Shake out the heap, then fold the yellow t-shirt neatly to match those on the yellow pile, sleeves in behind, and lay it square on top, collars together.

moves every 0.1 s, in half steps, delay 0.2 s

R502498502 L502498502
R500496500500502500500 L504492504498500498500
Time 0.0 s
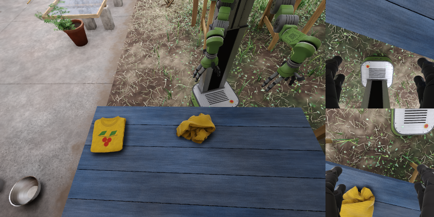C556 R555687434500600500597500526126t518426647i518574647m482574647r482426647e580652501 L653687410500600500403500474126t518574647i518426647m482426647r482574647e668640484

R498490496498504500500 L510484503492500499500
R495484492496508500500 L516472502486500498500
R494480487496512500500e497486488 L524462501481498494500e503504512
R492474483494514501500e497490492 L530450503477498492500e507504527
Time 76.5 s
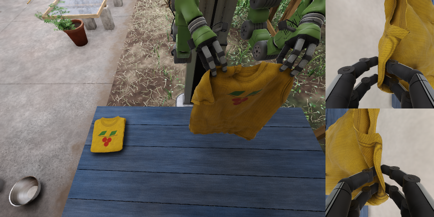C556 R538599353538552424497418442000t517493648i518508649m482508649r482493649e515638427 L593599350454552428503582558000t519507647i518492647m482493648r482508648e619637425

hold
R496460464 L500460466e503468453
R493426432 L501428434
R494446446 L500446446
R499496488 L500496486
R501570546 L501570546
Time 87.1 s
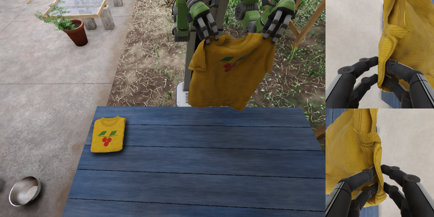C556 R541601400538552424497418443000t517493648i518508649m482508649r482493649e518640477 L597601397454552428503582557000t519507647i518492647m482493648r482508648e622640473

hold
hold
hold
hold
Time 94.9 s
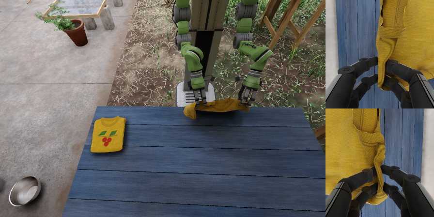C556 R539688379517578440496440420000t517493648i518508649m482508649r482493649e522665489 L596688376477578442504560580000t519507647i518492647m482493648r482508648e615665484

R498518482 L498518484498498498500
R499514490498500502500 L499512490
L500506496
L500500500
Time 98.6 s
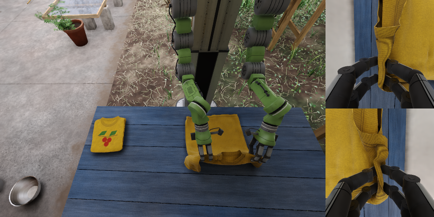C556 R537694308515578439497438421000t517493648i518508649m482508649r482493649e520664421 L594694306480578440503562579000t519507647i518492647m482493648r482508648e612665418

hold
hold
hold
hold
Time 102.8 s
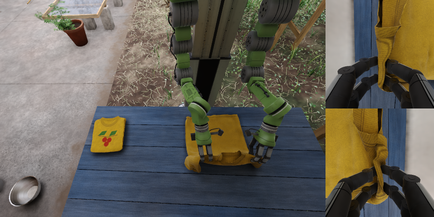C556 R537694308515578439497439421000t517493648i518508649m482508649r482493649e518670419 L594694305480578440503561579000t519507647i518492647m482493648r482508648e612670416

hold
hold
hold
hold
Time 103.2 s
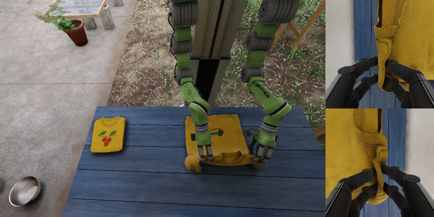C556 R537694308515578439497439421000t517493648i518508649m482508649r482493649e518670419 L594694305480578440503561579000t519507647i518492647m482493648r482508648e612670416

R500496502
Re501508494 L500498502e499508494
Re501518492 Le499518490
Re501524490 L500496502e499524488
Re503526488 Le498524486
Re502526486 Le498526486
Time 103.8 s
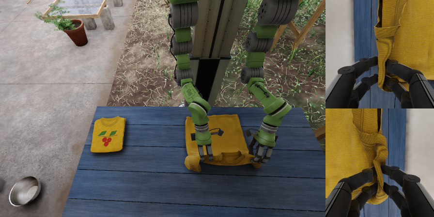C556 R537694308515578439497439421000t517493648i518508649m482508649r482493649e518673418 L594694305480578440503561579000t519507647i518492647m482493648r482508648e612673415

Re502524486 Le498526486
Re502522486 Le500524484
Re502522486 L500500502e500522486
Re502522486 Le500520486
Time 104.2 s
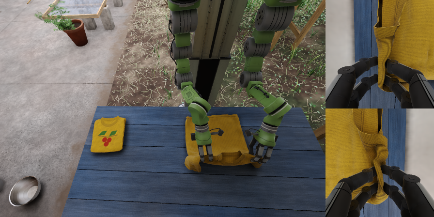C556 R537694308515578439497439421000t517493648i518508649m482508649r482493649e518678415 L594694305480578440503561579000t519507647i518492647m482493648r482508648e612679412

R500500502e503520488 Le500518486
Re503516490 Le501516488
Re501508492 Le501508492
hold
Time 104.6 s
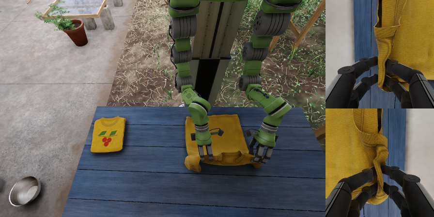C556 R537694308515578439497439421000t517493648i518508649m482508649r482493649e519683413 L594694305480578440503561579000t519507647i518492647m482493648r482508648e612683410

hold
hold
hold
hold
R498500500500502500500 L498502500
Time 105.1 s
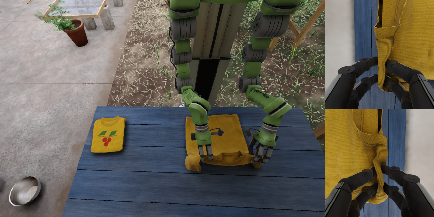C556 R537694308515578439497439421000t517493648i518508649m482508649r482493649e519683413 L594694305480578440503561579000t519507647i518492647m482493648r482508648e612683410

R496504498502506500500 L494504499502500500500
R492506499504512500500 L492506499504500500500
R490508497504514500500 L490508497504500500500
R489510495504516500500 L487512495506500497500
R489512495506520499500 L485512494506500497500
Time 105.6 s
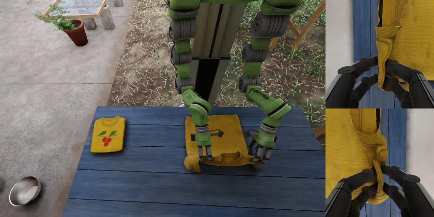C556 R536695307512579440492440420000t517493648i518508649m482508649r482493649e519683412 L593695305480579442503560580000t519507647i518492647m482493648r482508648e611683408

R487514495506520499500 L485512494506498499500
R487514495506520499500 L485514496506498499500
R487512495506520499500 L485512496506500499500
R487512495506520499500 L485512494506500499500
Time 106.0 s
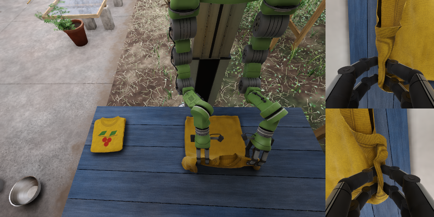C556 R533699306504582442480444420000t517493648i518508649m482508649r482493649e520682410 L589699303482582446503556583000t519507647i518492647m482493648r482509648e610682405

R487512495508520499500 L485512494506500497500
R489512495508520499500 L485512494506500497500
R487512493506520501500 L487514495508500499500
R487514495506520501500 L487512495506500499500
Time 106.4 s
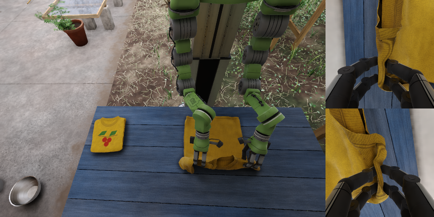C556 R530701304496585447467449421000t517493648i518508649m482508649r482493649e521681406 L586702301483585450504552585000t519507647i518492647m482493648r482509648e608681402

R491514495506516499500 L489514495506500499500
R493514495506512497500 L493516493506500499500
R501516490506502497500 L501516490508500499500
R511520489508494497500 L511520489508500499500
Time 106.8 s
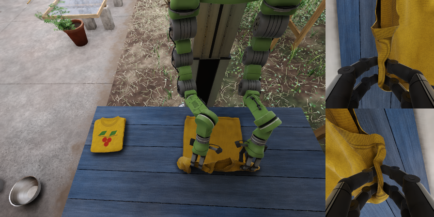C556 R528705303489587452457453423000t517493648i518508649m482508649r482493649e522679403 L584705300483587454504547588000t519507647i518492647m482493648r482509648e607679399

R513522489508490497500 L517520488508500499500
R513522489508488497500 L517522488508500499500
R515520488508490495500 L517520488508500499500
R515520488508490495500 L515520488508500499500
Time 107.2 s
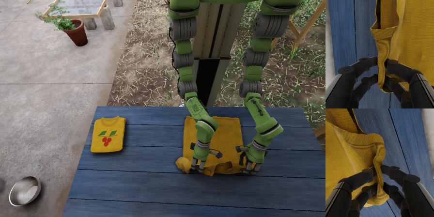C556 R530710300493590457459458419000t517493648i518508649m482508649r482493649e522677399 L586710297484590460505541591000t519507647i518492647m482493648r482509648e607678394

R513518489506490495500 L513518491506500499500
R509516491504492498500 L511514491506498499500
R508512495504494498500 L509510493
R506506497504496498500 L508508497502500500500
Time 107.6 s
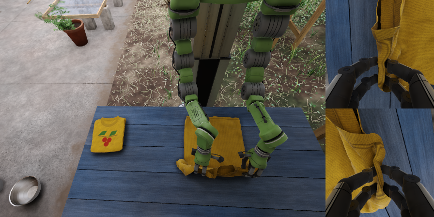C556 R533715297499592462464464414000t517493648i518508649m482508649r482493649e522676395 L589715294484592465505536593000t519507647i518492647m482493648r482509648e608676390

hold
hold
L498498502500500500500
hold
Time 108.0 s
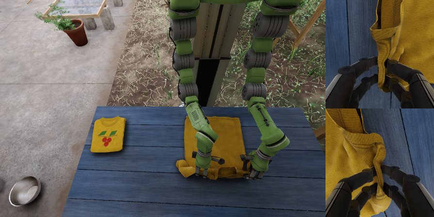C556 R534716296501593464466466412000t517493648i518508649m482508649r482493649e522675394 L590717293485593467505534594000t519507647i518492647m482493648r482509648e608675389

hold
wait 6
R500502500500498500500 L500502500502500500500
R500504498502494500500 L500504498
R497506494504492500500 L500506496504500500500
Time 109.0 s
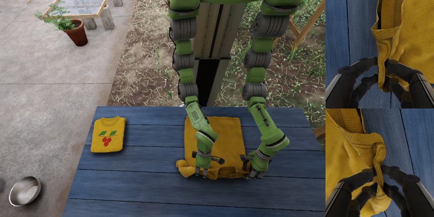C556 R534716296501593464466466412000t517493648i518508649m482508649r482493649e522675394 L590717293485593467505534594000t519507647i518492647m482493648r482509648e608675389

R497508492504490500500 L499508494506500497500
R497510492506486501500 L501510492506500497500
R497512490508484501500 L499512492506500497500
R497514490508484499500 L499512490506498497500
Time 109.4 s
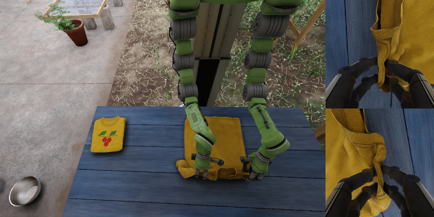C556 R534719294503594467473469409000t517493648i518508649m482508649r482493649e521673390 L590719292485594470505531595000t519507647i518492647m482493648r482509648e608673386

R497512490506484499500 L499512490508498497500
R497512490506484501500 L501512490508500499500
R497512492508484501500 L501512490506500499500
R497512492508486499500 L499514492506500497500
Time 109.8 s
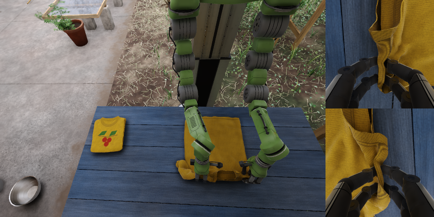C556 R533722292507596473484474405000t517493648i518508649m482508649r482493649e521670385 L590722289487596475505525597000t519507647i518492647m482493648r482509648e607670380

R497512490506486499500 L499512490506500497500
R497516488506492501500 L501514490508498497500
R499518488508498503500 L501516488508498495500
R499516490508500503500 L499518490508500495500
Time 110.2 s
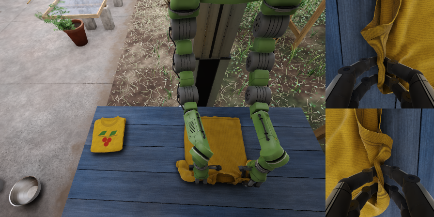C556 R532725289509597479495480402000t517493648i518508649m482508649r482493649e520665379 L590725287489597480505520598000t519507647i518492647m482493648r482509648e606666375

R499514492506500503500 L499516492506500497500
R500510496 L502510496504500498500
R500504498502500502500 L500504498502500498500
hold
